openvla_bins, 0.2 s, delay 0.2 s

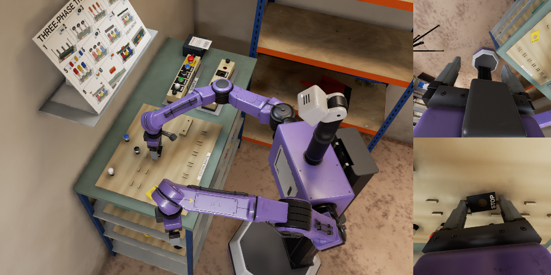R -227 55 1645, -2 59 81, -12 80 -59, 72. L -104 277 1129, -3 59 81, -18 -80 58, 94. Base. Camera 1397, 3 -59 -81

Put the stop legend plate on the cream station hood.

128 128 128 128 128 128 128 128 128 128 128 128 128 255 128 128 128
